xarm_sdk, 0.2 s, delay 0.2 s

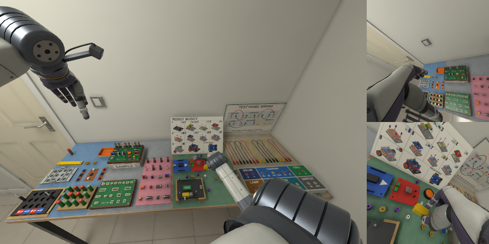R 397 -468 114, 0 0 -100, 65 -76 0, 6, tips 15 31 124, 16 60 126, 7 45 63, -10 42 56, -22 40 52. L 613 -8 589, 0 0 -100, -100 0 0, 96, tips 15 12 123, 21 -106 124, 4 -106 125, -13 -107 122, -28 -104 102. Base. Camera 120 -53 788, 65 -50 -57, -61 -80 0
right.set_servo_cartesian([397.0, -468.0, 114.4, 179.8, -0.1, 40.9])
right.set_gripper_position(55)
right.move_thumb(15.4, 31.4, 124.0)
right.move_index(15.7, 60.3, 125.7)
right.move_middle(6.6, 45.0, 62.8)
right.move_ring(-9.8, 41.9, 56.3)
right.move_little(-21.7, 40.5, 51.6)
left.set_servo_cartesian([613.4, -7.6, 589.2, 180.0, 0.0, -89.9])
left.set_gripper_position(850)
left.move_thumb(15.1, 12.0, 123.1)
left.move_index(21.1, -105.7, 124.2)
left.move_middle(4.0, -106.2, 125.3)
left.move_ring(-12.5, -106.9, 121.5)
left.move_little(-28.1, -104.4, 102.2)
base.move(0.0, 0.0, 0.0)

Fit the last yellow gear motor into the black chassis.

right.set_servo_cartesian([427.1, -369.4, 127.2, 180.0, 0.1, 49.0])
right.set_gripper_position(0)
right.move_thumb(16.8, 42.7, 120.8)
right.move_index(17.4, 48.4, 121.8)
right.move_middle(6.6, 45.0, 62.5)
right.move_ring(-9.9, 41.7, 56.4)
right.move_little(-21.5, 40.9, 51.2)
left.set_servo_cartesian([613.4, -7.5, 589.2, 180.0, -0.1, -89.9])
base.move(0.1, 0.1, 0.0)
